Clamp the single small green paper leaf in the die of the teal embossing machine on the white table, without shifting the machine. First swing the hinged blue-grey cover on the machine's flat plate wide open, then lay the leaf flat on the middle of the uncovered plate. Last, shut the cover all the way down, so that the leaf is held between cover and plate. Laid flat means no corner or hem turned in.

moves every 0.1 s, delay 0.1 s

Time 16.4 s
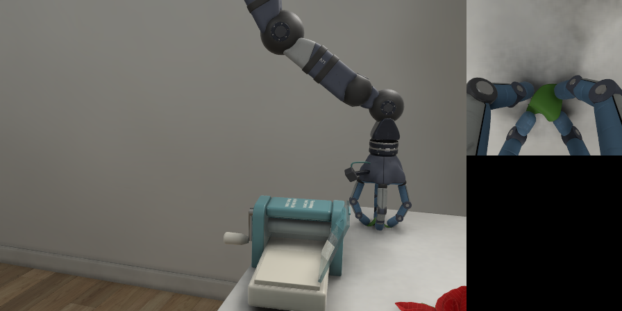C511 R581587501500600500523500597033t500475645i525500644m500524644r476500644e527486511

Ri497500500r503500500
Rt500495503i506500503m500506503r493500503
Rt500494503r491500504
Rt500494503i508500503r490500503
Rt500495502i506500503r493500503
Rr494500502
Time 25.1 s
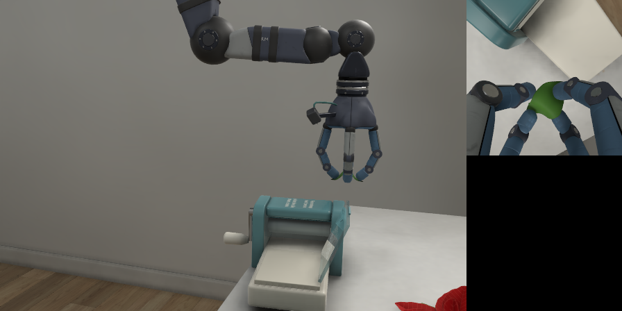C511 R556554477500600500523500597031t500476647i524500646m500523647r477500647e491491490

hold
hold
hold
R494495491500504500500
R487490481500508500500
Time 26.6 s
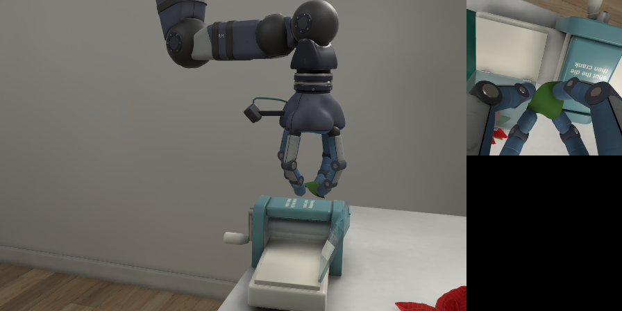C511 R531551437500600501573499568031t500476647i524500646m500523647r477500647e481493481

R481525470499513500500
R485527477499510501500
R492526485499506500500
R497525493499503500500
R500525499
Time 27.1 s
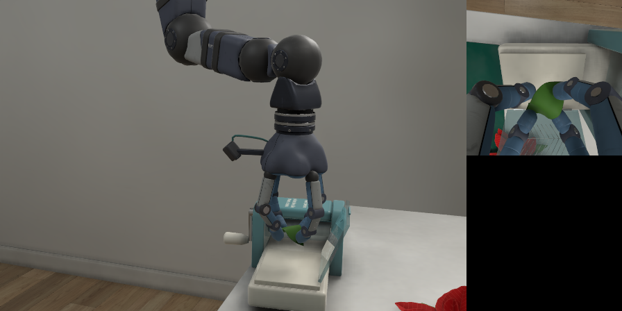C511 R523565424499600501585500553031t500476647i524500646m500523647r477500647e481491475

R502523499
R501518500
R501513500
R501508500
R500504500
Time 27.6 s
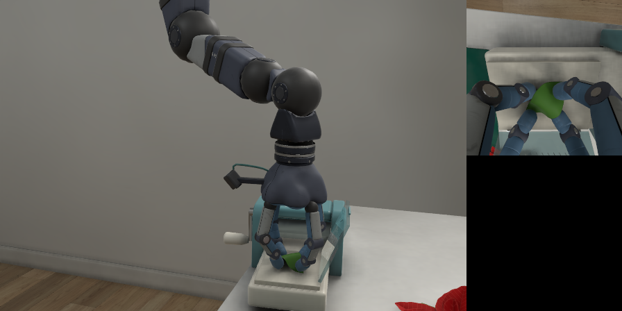C511 R524575423499600500585500553031t500476647i524500646m500523647r477500646e483490472

hold
Rr498500500
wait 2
Rt500496500i503500501m500504501r494500501
Rt500492500i508500501m500509501r490500501
Rt500489500i510500501m500512501r488500501
Rt500491499i511500500m500512500r489500500
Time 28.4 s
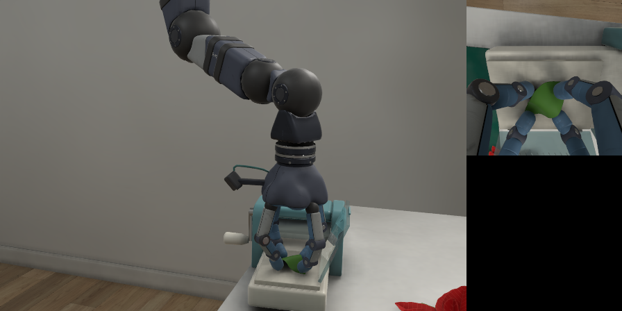C511 R524575423500600500585500553038t500472647i526500646m500526646r473500646e484490472

Rt500494499m500510500r491500500
Rt500499500i508500501m500508500r492500501
Rt500500501i509500502m500509501r491500502
R499500502t500501501i509499502
R499497502t500501500i500499500m500499500r500500501
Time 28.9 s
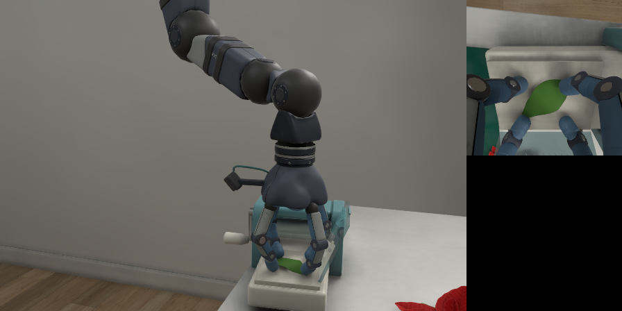C511 R524575423500600500585500553055t500465646i532500646m500536646r466500646e483490472

R500493501t500504498i491500498m500489498r508500498
R500487500500497500500r511500497
R499481500500493500500t500503499i491501498m500491498r509500498
R499478500500488500500t500498502i505500502m500503502r497500502
R499476500501484500500t500497502i507500502m500505502
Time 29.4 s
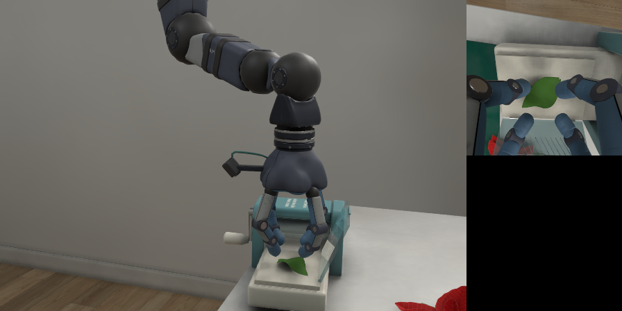C511 R523568424500600500581500559043t500469645i527500644m500528644r472500644e482491474

R499478501501484500500r494500502
R499483500500488500500
R499489500500492500500
hold
hold
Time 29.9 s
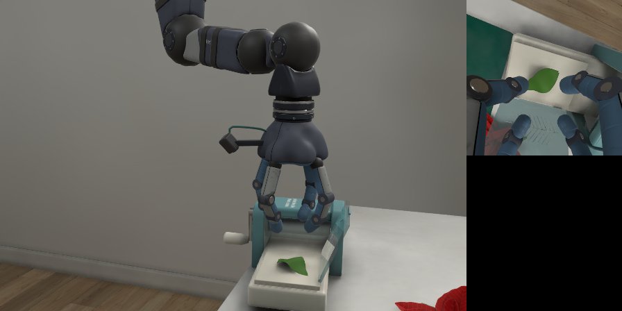C511 R523559424500600500566500576052t500466647i534500647m500533646r466500647e480492475

hold
hold
R502497500500496500500t500503500i497500500m500497500r504500500
R505492499500491500500t500504499i496500499m500496499r505500499
R508488498500486500500t500502500i499500500m500499500r502500500
R510486497500483500500t500501500i499500500m500499500r502500500
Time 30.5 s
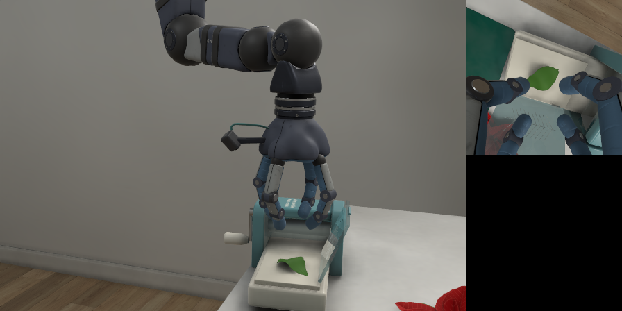C511 R524557424500600500561500580048t500468647i532500646m500532646r468500647e481491475

R514485497500482500500t500504499i495500499m500495499r506500498
R517486496500482500500t500501500i499500500m500500501r501500500
R520488495500483500500r499500500
R523490494500486500500m500502501
R526494494500491500500
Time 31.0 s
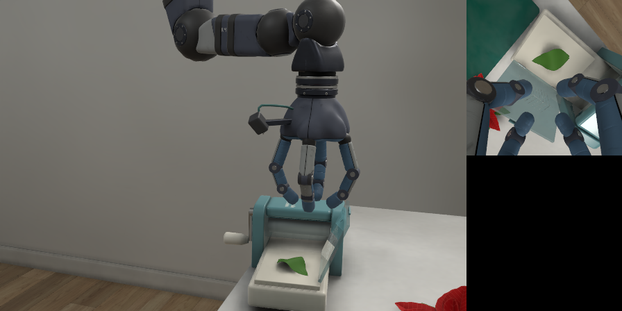C511 R532550422500600500531500595043t500471646i529500646m500530647r471500646e486489471

R527498494500496500500t500499500
R526502494
R523507494
R513515497
R503520500
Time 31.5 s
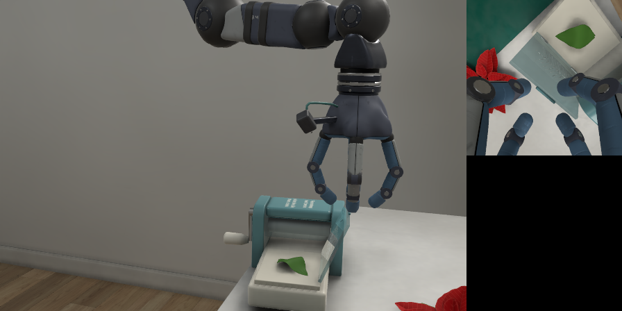C511 R546550418499600500523500597045t500469646i530500646m500531647r470500646e497483464

R493515502499499499500
R486506503498499498500
R476502506495501495500
R471501508491502491500
R469501509488503489500
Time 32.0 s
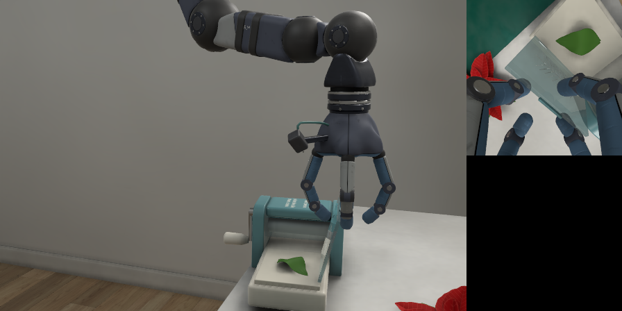C511 R541555419504600496523503597046t500469646i530500646m500531647r470500646e491487468

R472501507487504488500
R475505506487506488500
R477508505488508488500
R479510505489509488500
R481511504490510488500
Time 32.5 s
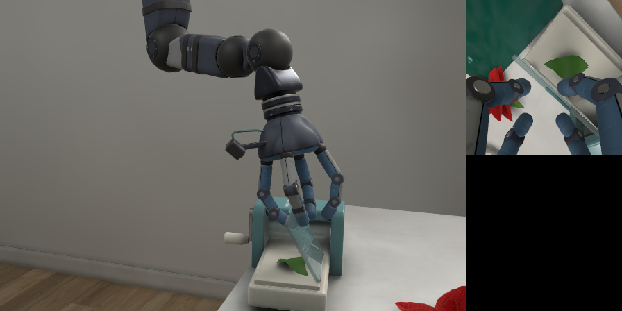C511 R527557423523594473534518592046t500469646i530500646m500531647r470500646e469495490

R483514504492512488500
R484516503493513488500
R486517502496514489500
R488518500498515489500
R490517499500515490500
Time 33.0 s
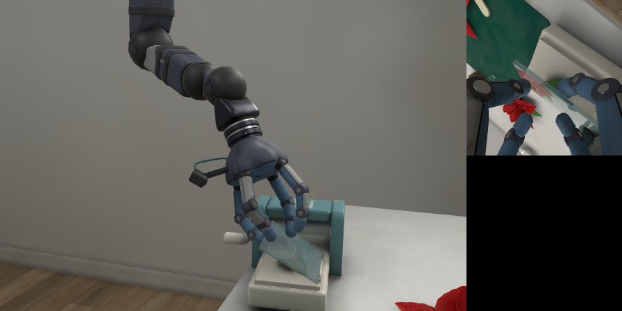C511 R518565424534583455558519579046t500469646i530500646m500531647r470500646e458495503

R490515500502515491500
R491511499504514493500
R490508499504512494500
R490505499503510495500
R490505501503508497500i502499501
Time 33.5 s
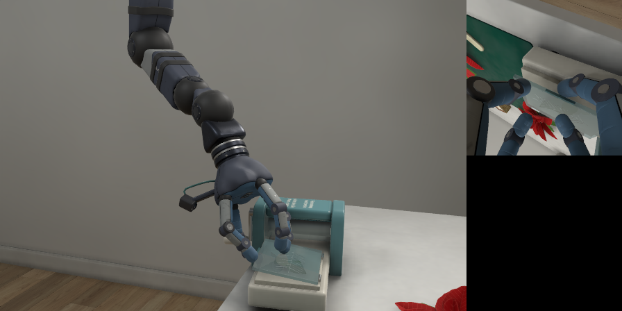C511 R513571423534579449579505561046t500469646i529501646m498531647r470500646e458494505

R494502501501505498500m501499500
R495501500501503499500
R497503500
R500504500500501500500
R500504500
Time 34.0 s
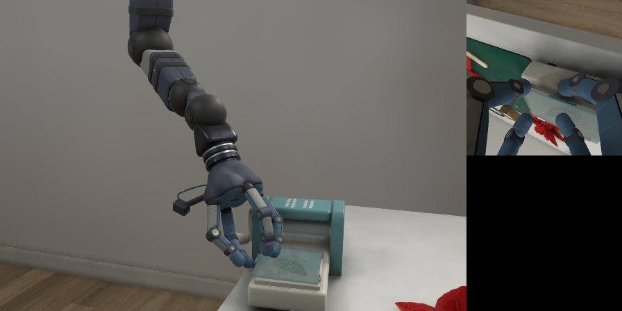C511 R510573423533579448585500553045t500469646i531500646m500530647r470500646e457494507

R500504500m501501500
hold
Rm503502501
Rm504503501
hold
R499501499m505503502
R499499500m506504502
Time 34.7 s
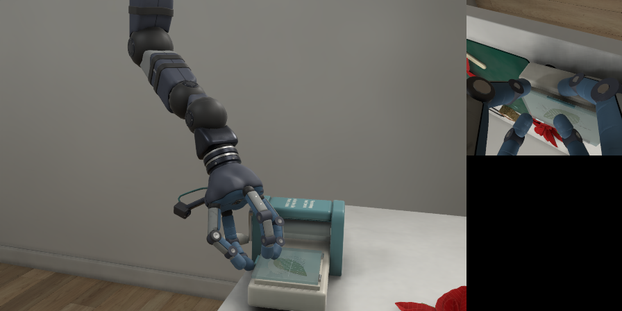C511 R510574423533579448585499553044t500469646i531500646m498529645r470500646e457494506

R498495500t500498500i502500500m506506502r497500500
R495488502500500502500t500494500i506500500m505510501r494500500
R492480502t500491500i509500500m503513500r491500500
R489473503501500503500t500490500i511500500m498510499r489500500
R485468503502501505500m497505499r492500500
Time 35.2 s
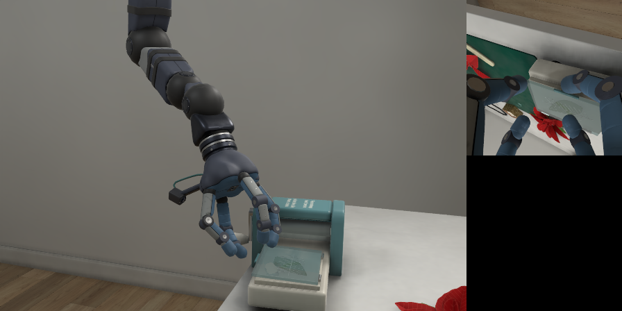C511 R507567424531580448585501553062t500462647i537500647m504540647r463500646e456493509

R480464504504501506500t500496500
R477462505505501506500m498500500
R480467504504501506500
R486476503503501505500
R492488501
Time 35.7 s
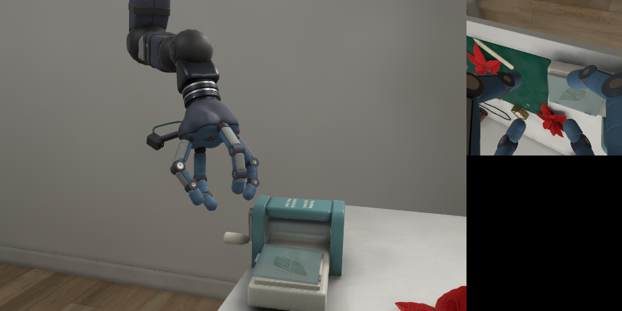C511 R496549426521586453585507552070t500457647i543500647m500543646r457500646e455492516

R497497500501500501500
hold
hold
hold
hold
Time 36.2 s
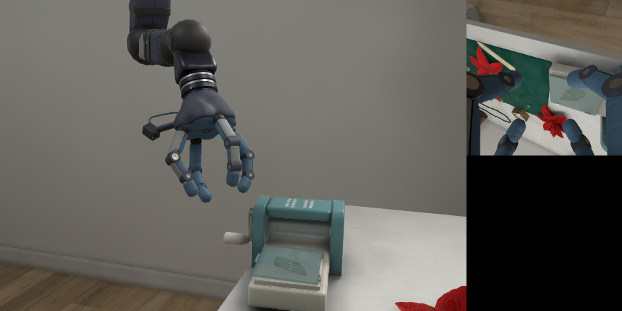C511 R495547427520587455585507552070t500457647i543500647m500543647r457500646e455492516

hold
hold
hold
hold
hold
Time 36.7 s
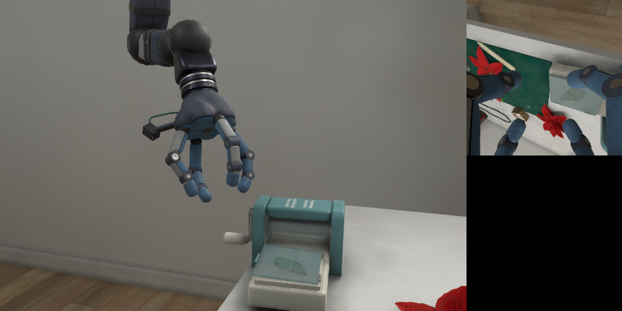C511 R495547427520587454585507552070t500457647i543500647m500543647r457500646e455492516

done
